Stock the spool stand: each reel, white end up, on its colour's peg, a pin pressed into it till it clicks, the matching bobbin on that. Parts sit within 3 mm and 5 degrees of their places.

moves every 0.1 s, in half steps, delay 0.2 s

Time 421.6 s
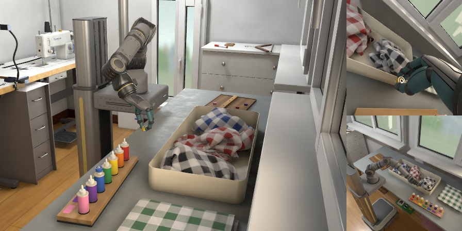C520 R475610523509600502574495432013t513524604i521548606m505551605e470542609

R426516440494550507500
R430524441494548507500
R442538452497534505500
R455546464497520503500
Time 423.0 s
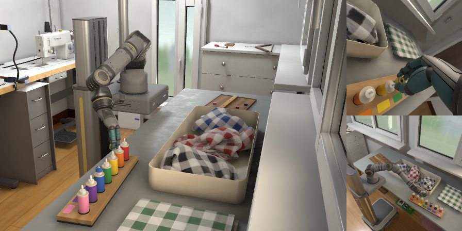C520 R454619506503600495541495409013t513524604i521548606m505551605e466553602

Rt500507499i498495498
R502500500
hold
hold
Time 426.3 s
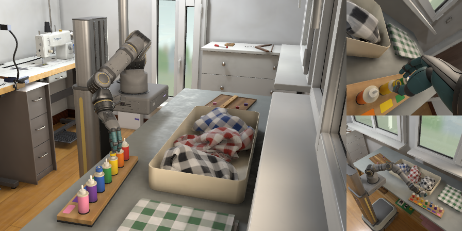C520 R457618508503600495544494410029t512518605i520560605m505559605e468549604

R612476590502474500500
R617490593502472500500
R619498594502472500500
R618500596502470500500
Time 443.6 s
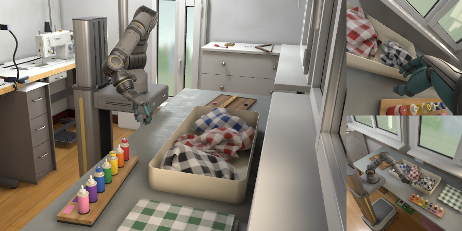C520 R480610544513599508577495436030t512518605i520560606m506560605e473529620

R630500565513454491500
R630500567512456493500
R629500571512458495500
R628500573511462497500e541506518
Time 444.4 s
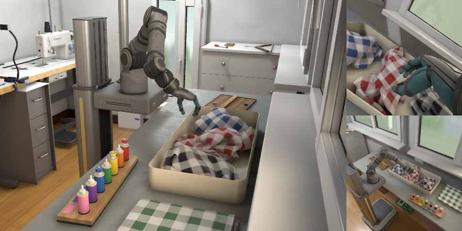C520 R521610567511596527597495478030t512518605i520560606m506560605e483530626

R610500597502474499500
R604502602502478500500
R598502609500478500500
R591500615498480500500
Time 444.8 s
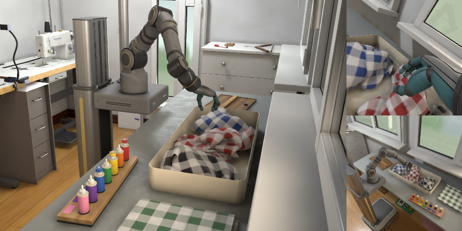C520 R539610583507595530600495493030t512518605i520560606m506560605e488529632

R583500622496480499500
R573500628496482499500e509480556
R562502633494482499500
R550502636492482500500
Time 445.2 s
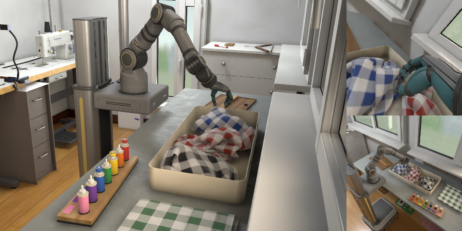C520 R553610603504596529600495504030t512518605i520560606m506560605e490526640

R539502642490484500500
R528502643490484500500
R521506647488486497500
R517510646486486497500
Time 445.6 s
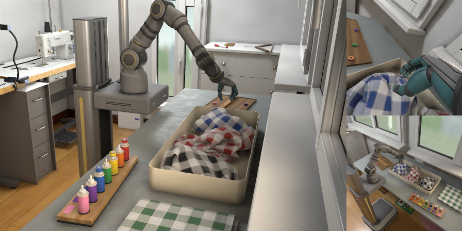C520 R561611625501597525599495514030t512518605i520560606m506560605e488521649

R516520644484488496500
R514532642484490496500
R514552633483492496500
R513570623481494495500
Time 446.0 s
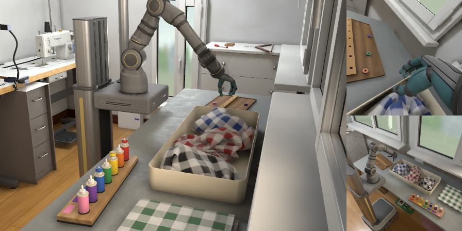C520 R563614649502599517598494521030t512518605i520560606m506560605e484518656

R510594601479496495500e550526537
R505610580480498497500e565540551
R500608549484498498500
R500590525
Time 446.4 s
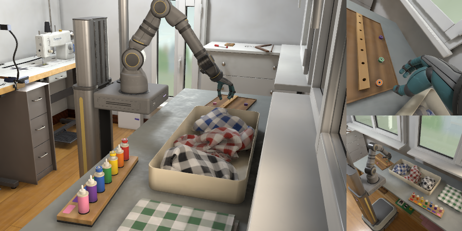C520 R565627667504600506597494525030t512518605i520560606m506560605e490521662

R502556507
R502528499
hold
hold
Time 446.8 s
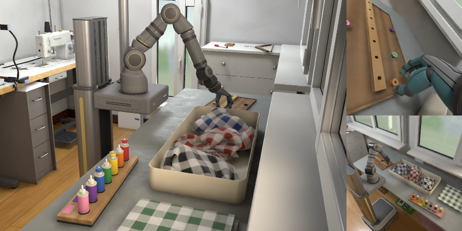C520 R565639670505600501597495525030t512518605i520560606m506560605e498528669

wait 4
R499498498
hold
hold
hold
R502508499
R504516499
R504522499
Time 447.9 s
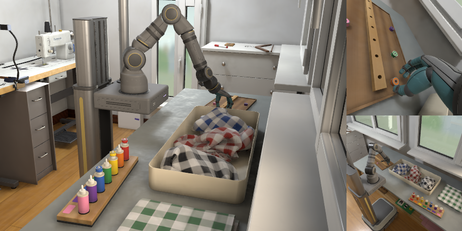C520 R565639670505600502597495525030t512518605i520560606m506560605e498528669

R502522499
R500520498
R500518498
R500514498
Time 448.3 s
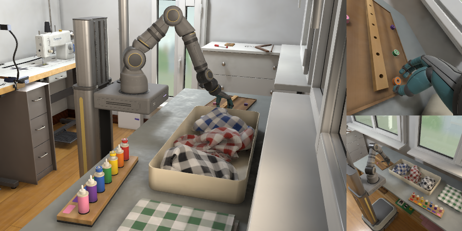C520 R566643670505600502597495525030t512518605i520560606m506560605e501530670

hold
R500502500
Rt500501500
hold
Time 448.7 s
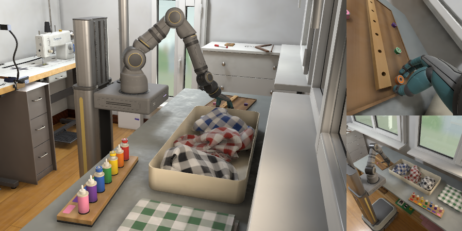C520 R566645670505600501597495525030t512518605i520560606m506560605e502532671

hold
Rt501506500i500494500m500495500
hold
Rt501506500i499494500m500495500
Rt500505500i499494500m500495500
Rt500505500i500494500m500495500
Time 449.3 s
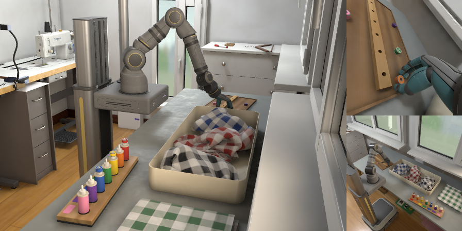C520 R566645670505600502597495525020t513523605i520555606m506555605e502532671

Rt500506500i500494500m500495500
Rt500503499i500498499m500499499
Rt500508498i499497499m499498499
Rt501511496i499496498m499497498
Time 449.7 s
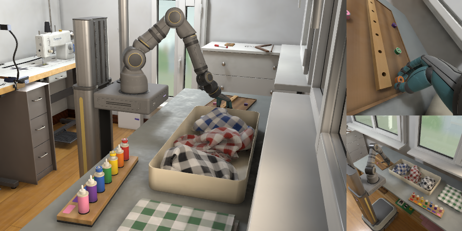C520 R566645670505600502597495525015t513524606i520551606m506552606e502531671

Rt501510497
R500498498t501510497i499494498m500495498
R500494498
R500486498
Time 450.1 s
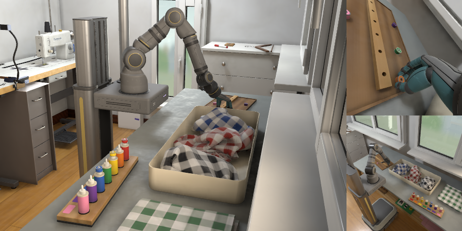C520 R566645670505600502597495525013t513526604i520551606m505552605e502532671

R500478498
R498470500
R498462500
R499464498500502500500
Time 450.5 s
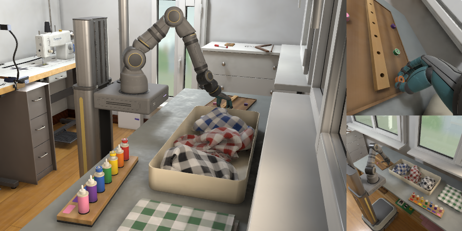C520 R566642670505600502597495525013t513526605i520551605m505552605e500530670

R500474498
hold
hold
hold
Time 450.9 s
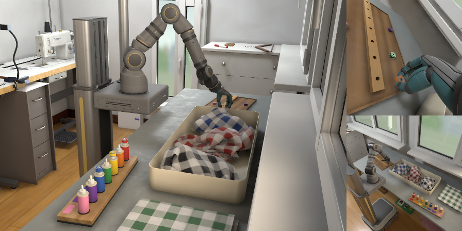C520 R566638670505600501597495525013t513526605i520551605m505552605e497527669

R499468496504500501500
R499438489508500502500
R499404473514500503500
R499392454518500502500
R497394429519502505500
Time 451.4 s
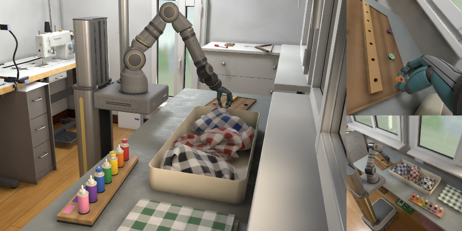C520 R566632670504600504597495525013t513526605i520551605m505552605e492523664

R492408409519504505500
R486430389519506507500
R485450379519508507500
R485470370517508504500
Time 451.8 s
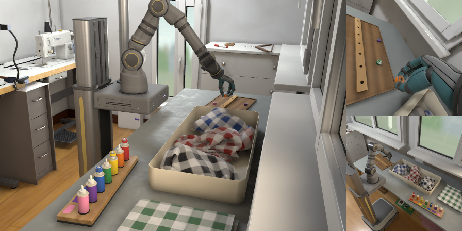C520 R565615659503599514597494523013t513526605i520551605m505552605e483518658

R485482369516508504500
R484492366514510503500
R480496365514512503500
R473500368512514503500
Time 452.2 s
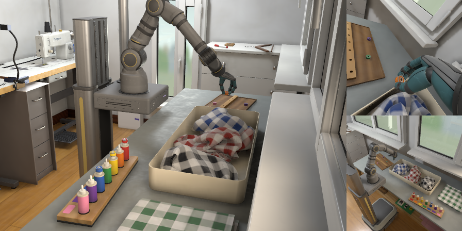C520 R563610639501597524598494518013t513526605i520551605m505552605e485519651

R467500370510514500500
R460500372508514500500
R455500375508514500500
R446500377506516500500
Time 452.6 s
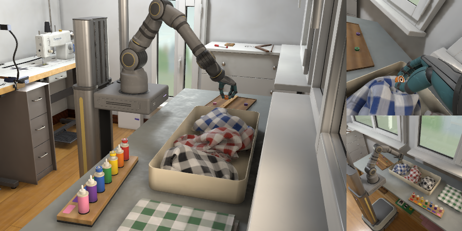C520 R559610617502595530599495510013t513526605i520551605m505552605e488523643

R441500380504516501500
R434500385502516500500
R429500389502518500500
R421500394502518500500
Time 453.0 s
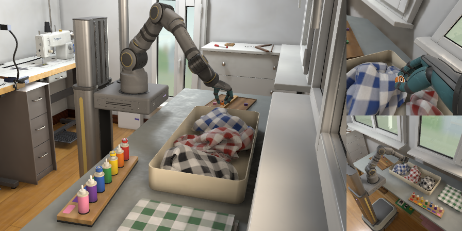C520 R550609597505594533600495501013t513526605i520551605m505552605e488527635

R417500397500520500500
R414500400498520500500
R411500403498522500500
R405500408496526501500e479514468
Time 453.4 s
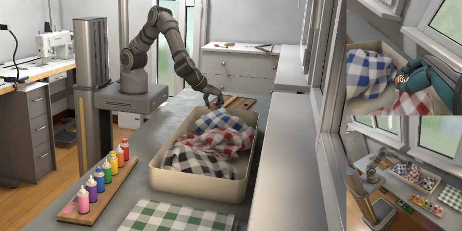C520 R539610582508594534600495492013t513526605i520551605m505552605e486529629

R402500414496528501500e478510472
R397500417493530502500
R396500420491532502500
R393502424491534504500
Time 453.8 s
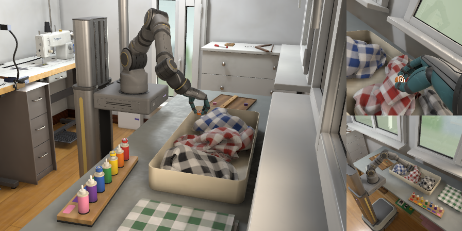C520 R522610565513595530597494477013t513526605i520551605m505552605e481532622

R390502427488536505500
R390500429488538505500
R390500429488540507500
R392500430488542507500
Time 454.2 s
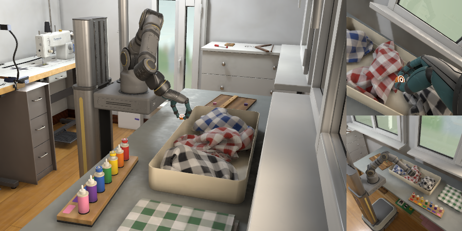C520 R505610552516596522591494459013t513526605i520551605m505552605e476532619

R392500430487544509500
R394500430487544511500
R394500430486546513500
R397504433486546515500e491512485
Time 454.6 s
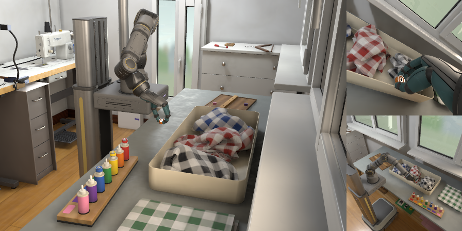C520 R487610540516598512579495439013t513526605i520551605m505552605e472533616

R399508434486546515500e496516484
R404516437485544517500
R412526441487542517500
R429540453490530514500
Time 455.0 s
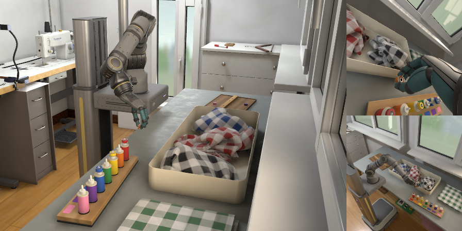C520 R470611528510599501561495421013t513526605i520551605m505552605e470535614

R451548467
R474538481
hold
R499506498500500500500
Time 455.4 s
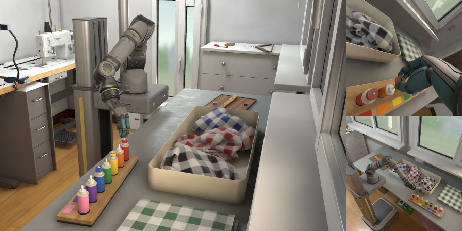C520 R458617520503600495548495413013t513526605i520551605m505552605e469540609

hold
hold
hold
hold
hold
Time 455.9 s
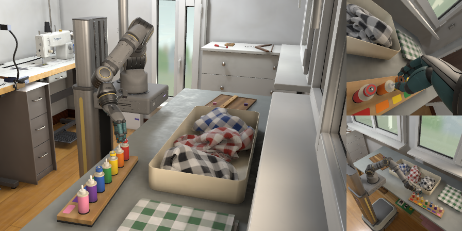C520 R457619520503600495548495412013t513526605i520551605m505552605e468541609

R501500502
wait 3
R500504500
R500508502
R500512502
R500514502
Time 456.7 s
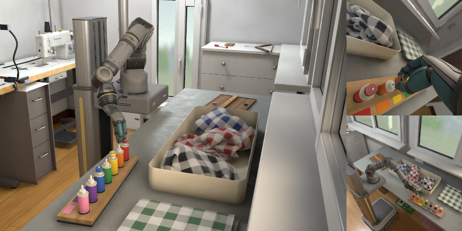C520 R457620520503600495548495412013t513526605i520551605m505552605e468541609

R500516500
R500518500
R500520500
R502518500
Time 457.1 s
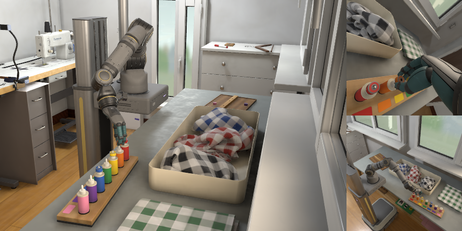C520 R457622520503600495548495412013t513526605i520551605m505552605e468542608

R502514500
hold
hold
hold
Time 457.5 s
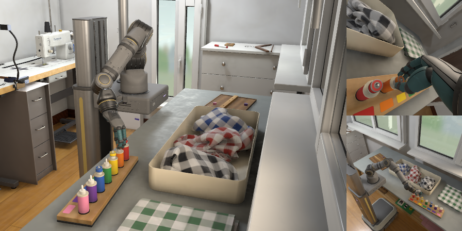C520 R457625520503600495548495412013t513526605i520551605m505552605e468543607

hold
Rt501505499i499497499m500497499
Rt499500500i500499500m500499500
R502500500t500499500i500501500m500501500
Rt500499500i500502500m500502500
Rt500498500i500503500m500503500
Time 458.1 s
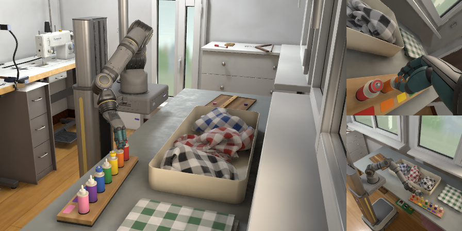C520 R457625520503600495548495412015t512524605i520551606m505552605e468543607

Rt500498500i500503500m500503500
Rt500494500i500507500m500506500
R500496500t500496500
R501476502
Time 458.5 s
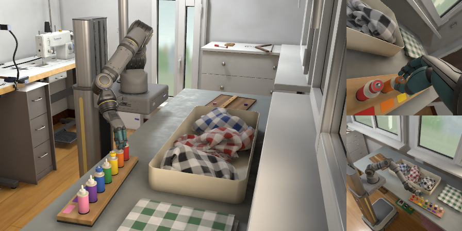C520 R457625520503600495548495412020t512522605i520555606m506556605e468543607

R507452506500496500500
R530428520500486500500
R557418537500472500500
R585430554500462500500
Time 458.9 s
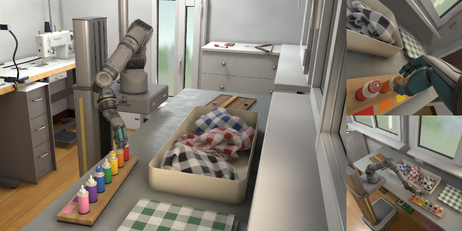C520 R457621520503600495549494413029t512519605i520560606m506560605e468540609

R606452570500456500500
R619476577502454500500e531458551
R624490581502454500500e531466549
R624498581502456500500
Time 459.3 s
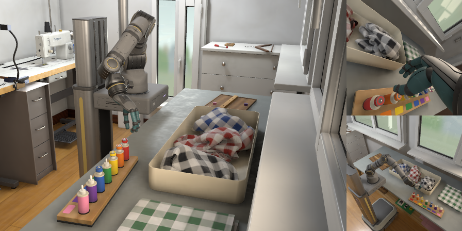C520 R471610529504600496566494425029t512519605i520560606m506560605e471531618

R624500581500458500500
R624498581500458500500
R624498582500458500500
R624498582500458500500
